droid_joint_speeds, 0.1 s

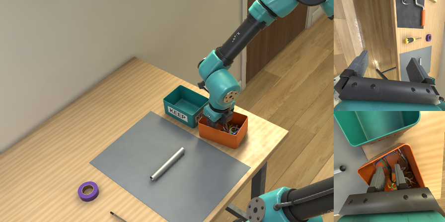R joints -5 48 92 133 -42 78, 651 -135 852, 17 -15 -97, -62 -79 1, 26. L joints 14 18 118 80 -9 124, 546 383 967, 65 8 -76, 60 -67 44, 94. Camera 502 836 1879, 22 -68 -70, -97 -20 -11

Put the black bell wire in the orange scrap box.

[-0.06, -0.26, 0.03, 0.18, -0.17, -0.23, 0.72, 0.00, 0.00, 0.00, 0.01, 0.00, -0.01, 0.00]
